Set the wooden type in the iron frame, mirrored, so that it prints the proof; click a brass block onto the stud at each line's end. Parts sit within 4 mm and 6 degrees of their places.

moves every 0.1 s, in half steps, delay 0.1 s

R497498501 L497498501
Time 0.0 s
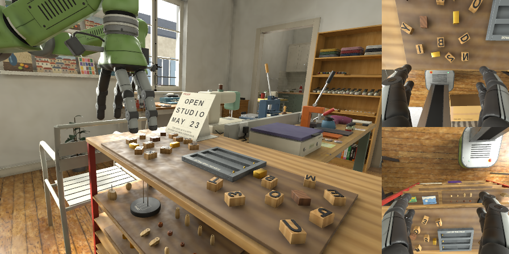C512 R473520354500600500433500574126t518426647i518574647m482574647r482426647e400483359 L453520454500600500567500426126t518574647i518426647m482426647r482574647e378473441

B502497499
B508489497
B516478495
L506502496 B523468492
B529459490
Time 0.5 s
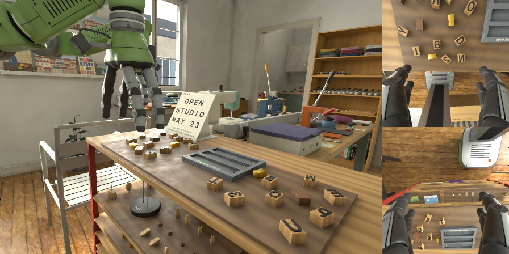C512 R478519351501600500434501575126t518426647i518574647m482574647r482426647e406483357 L459519452501600500566499425126t518574647i518426647m482426647r482574647e385473440

B533453488
B536450488
B536449487
B534451488
B531456489
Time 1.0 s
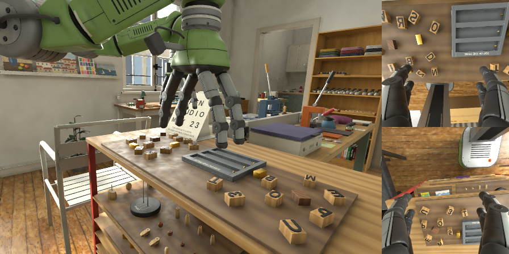C512 R511520337499600500437500578126t518426647i518574647m482574647r482426647e435483348 L497520438500600500563500422126t518574647i518426647m482426647r482574647e417473431

B527462491
B521471493
B513481495
B506492497
hold
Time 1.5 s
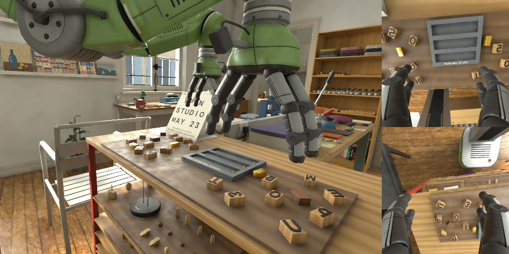C512 R529520328499600500439499580126t518426647i518574647m482574647r482426647e455482340 L518520429499600500560501420126t518574647i518426647m482426647r482574647e440473424

hold
hold
hold
hold
hold
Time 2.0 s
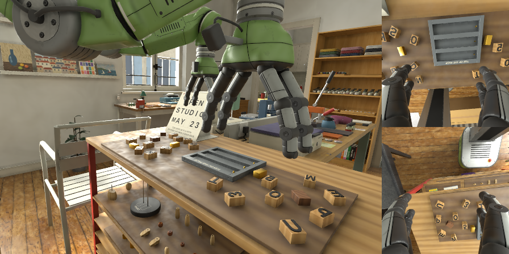C512 R527519328500600500439500580126t518426647i518574647m482574647r482426647e456483340 L516520430500600500561500420126t518574647i518426647m482426647r482574647e441473424

hold
hold
hold
hold
R498506499e503508499 L498506499e503506499
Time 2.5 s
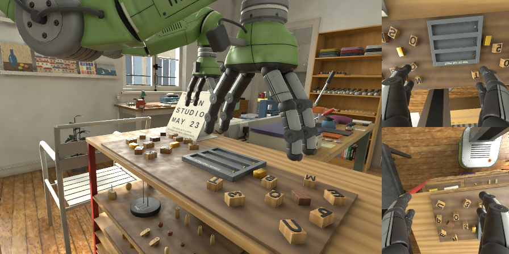C512 R528520328500600500439500580126t518426647i518574647m482574647r482426647e456483340 L517520430500600500560500420126t518574647i518426647m482426647r482574647e441473423

R500520500e503522499 L500520500e503520499
R500536500e502536501 L500536500e502536501
R497546501e500546500 L498546499e500544500
R496554500e500552500 L497552501e500550500
R496550500e500550500 L497548503e500548500
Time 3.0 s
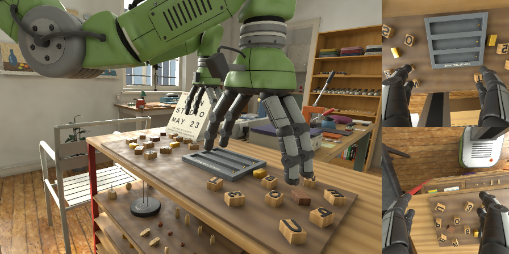C512 R528529328500600500439500580126t518426647i518574647m482574647r482426647e456490340 L517529429500600500560500420126t518574647i518426647m482426647r482574647e441480423

R497544501e502546501 L496544500e500544500
R497540501e503542499 L496542500e500542500
R498540499e502542501 L497540501e502542501
R498540499e502542501 L497540501e502542501
R497536501e502540501 L498536499e502540501
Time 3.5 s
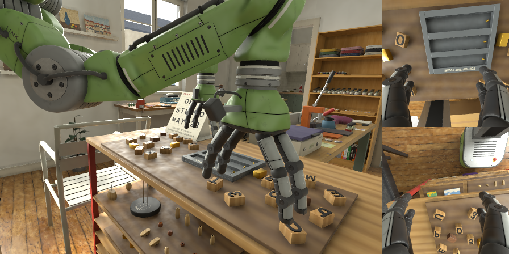C512 R528541328500600500439500580126t518426647i518574647m482574647r482426647e456502340 L517541430500600500560500420126t518574647i518426647m482426647r482574647e441492423

R497524501e503532499 L498526499e503534499
R497510501e503516499 L497510501e502518501
hold
hold
hold
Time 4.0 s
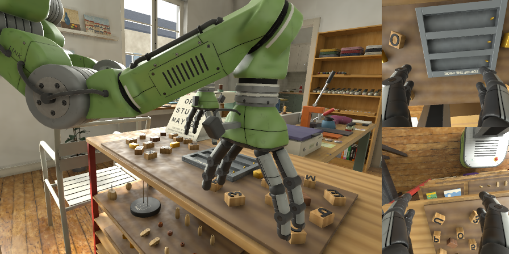C512 R528546328500600500439500580126t518426647i518574647m482574647r482426647e456509340 L517546430500600500560500420126t518574647i518426647m482426647r482574647e441499423

hold
L497502505500498500500t500498500i500502500m500502500r500498500
L494504513499494502500t500492500i500508500m500508500r500492500
L492506523497488503500t500488500i500512500m500512500r500488500
L490510531497484503500t500489500i500511500m500511500r500489500
L489512534497482503500t500492500i500511500m500511500r500489500
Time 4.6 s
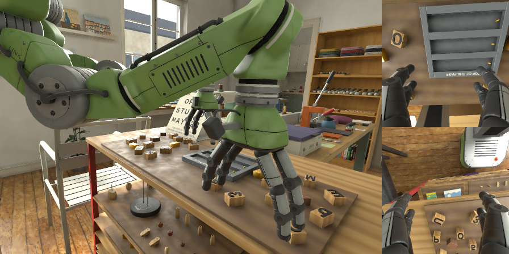C512 R528546328500600500439500580126t518426647i518574647m482574647r482426647e456509340 L516547432499600499564500423116t518566647i518434647m482434647r482566647e441499425

L490510537496482505500t500495500i500511500m500511500r500489500
L490510537496480505500t500495500i500511500m500511500r500489500
L490512537496480505500t500494500i500511500m500511500r500489500
L490512537497482503500t500493500i500511500m500511500r500489500
L489512539497482503500t500492500i500511500m500511500r500489500
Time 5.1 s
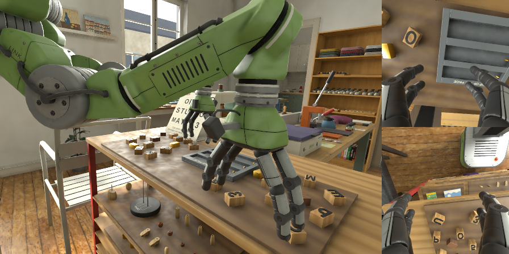C512 R528546328500600500439500580126t518426647i518574647m482574647r482426647e456509340 L514550442495600494577500436087t518554647i518451647m482451647r482549647e442500430

L487510538497480503500t500492500i500512500m500512500r500488500
L487510538495480502500t500491500i500511500m500511500r500489500
L490512537495482502500t500491500i500505500m500505500r500495500
L490510537497482503500t500491500i500504500m500504500r500496500
L489510539494480504500t500497500
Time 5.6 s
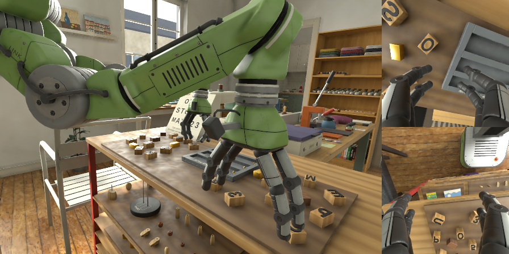C512 R528546328500600500439500580126t518426647i518574647m482574647r482426647e456509340 L511554452494599489587500451058t518541647i518467647m482467647r482533647e442501436

L490506537495480502500t500497499i500509498m500509498r500491498
L489502539495480502500t500497500i500501500m500501500r500499500
L489500539495480502500t500495500
L488498541495480502500t500497500i500501500m500501500r500499500
L486498540495480502500t500497500i500498500m500498500r500502500
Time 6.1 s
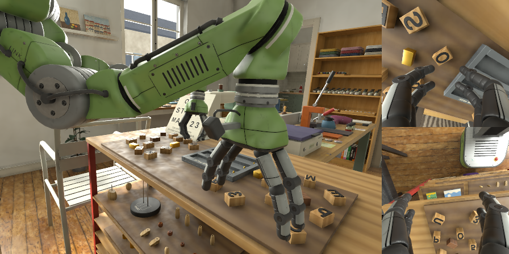C512 R528546328500600500439500580126t518426647i518574647m482574647r482426647e456509340 L509555462494598482595500468047t518534647i518471647m482471647r482529647e442500442

L489498539495480502500
L489498539493480501500t500499500i500498500m500498500r500502500
L488498541494480499500
L486498540496480500500
L487500538496480500500
